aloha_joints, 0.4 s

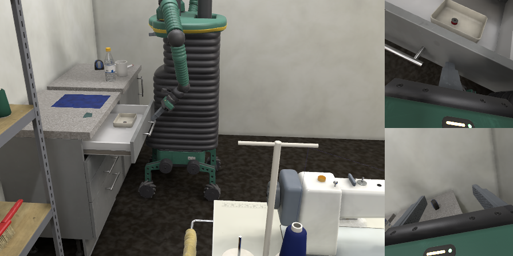R joints 112 83 0 130 78 78 -24, 253 -388 1041, 99 -9 -7, -10 -99 -13, 110. L joints 105 115 -10 88 109 58 -26, 129 407 692, 68 18 -71, 26 -97 0, 0. Torso joints 835. Base. Camera -241 2462 1557, 6 -91 -41, -100 -7 1
[1.832, 2.001, -0.178, 1.528, 1.899, 1.016, -0.455, 0.00, 1.951, 1.441, 0.006, 2.263, 1.369, 1.356, -0.422, 1.00, 0.835, 0.000, 0.000, 0.000]

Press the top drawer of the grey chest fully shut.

[1.708, 2.001, -0.001, 1.568, 2.028, 0.909, -0.551, 0.00, 1.950, 1.441, 0.006, 2.263, 1.369, 1.356, -0.422, 1.00, 0.835, 0.000, 0.000, 0.000]
